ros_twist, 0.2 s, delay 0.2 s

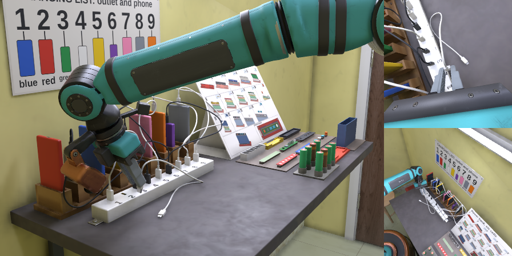R 628 272 74, 1 -47 -88, -100 -1 0, 15. Base. Camera -55 753 384, 71 -67 -23, -69 -73 -1

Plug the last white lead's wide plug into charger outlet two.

twist: {linear: {x: 0.094, y: 0.037, z: -0.014}, angular: {x: -0.15, y: -0.04, z: 0.11}}
gripper: {position: 0.000}
cmd_vel: {linear: {x: 0.000, y: 0.000}, angular: {z: 0.00}}
